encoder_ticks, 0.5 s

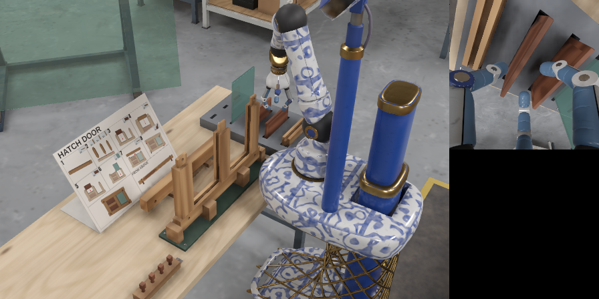R joints 6 21 -41 123 21 42 -58, 357 -243 104, 0 0 -100, 100 -4 0, 50, tips 0 -33 147, 28 16 146, -28 17 147. Torso joints 511. Base. Camera -423 1317 1286, 42 -65 -63, -84 -54 0
2113,2285,1583,3446,2289,2528,1385,50,0,-33,147,28,16,146,-28,17,147,511,0,0,2048

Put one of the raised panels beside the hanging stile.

2179,2362,1660,3468,2372,2439,1317,50,0,-33,146,29,17,146,-29,17,146,511,0,0,2048
